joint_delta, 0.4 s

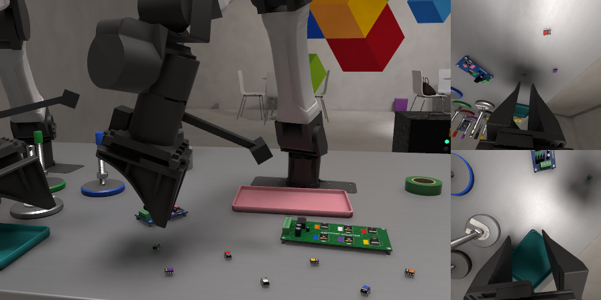R joints 27 40 70 75 74 60, 377 -44 55, -21 21 -96, 57 82 5, 60. L joints 22 18 98 54 73 -56, 395 150 52, 4 -32 -94, 98 17 -2, 21. Camera 849 343 243, -95 -24 -22, -24 97 -1

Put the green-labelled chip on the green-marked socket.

L512526525451488442500
